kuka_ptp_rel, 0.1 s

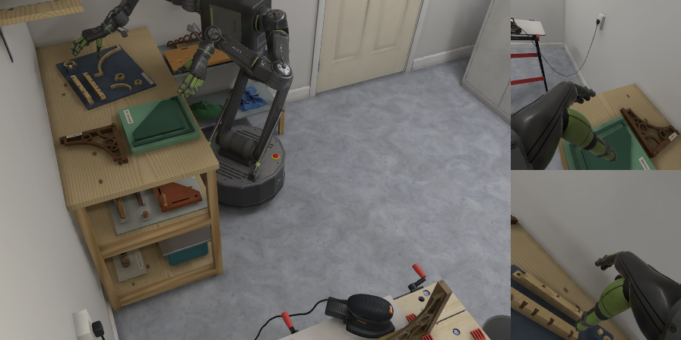R joints 103 99 -110 120 22 -50 68, 463 -519 177, 40 -29 -87, 83 -28 48, 96, tips 15 -12 123, 24 105 124, 6 106 125, -10 40 66, -21 39 60. L joints 77 35 -61 121 39 -95 132, 530 68 279, 46 -59 -66, -72 -68 11, 96, tips 15 12 123, 21 -106 124, 4 -106 125, -13 -107 122, -28 -104 102. Torso joints 383. Base. Camera 1728 1132 1370, -61 -36 -71, -52 86 0

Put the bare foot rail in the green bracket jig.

R: PTP_REL {A1 0.16, A2 -0.11, A3 0.00, A4 -0.32, A5 1.45, A6 -0.48, A7 -0.14}
